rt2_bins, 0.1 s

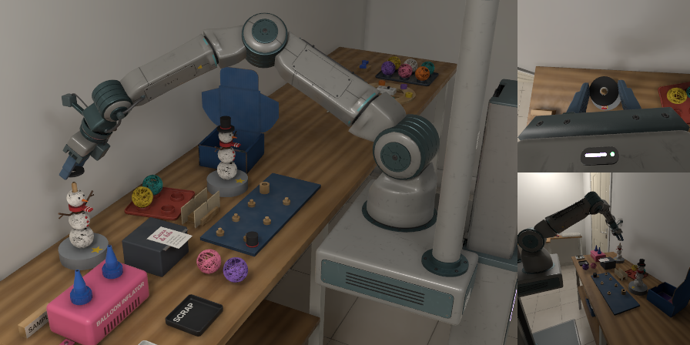R 764 252 243, 57 7 -82, 12 -99 0, 48. Base. Camera -259 1284 952, 41 -79 -46, -89 -46 -1

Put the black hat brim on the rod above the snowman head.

0 128 128 128 128 128 128 146 128 128 128
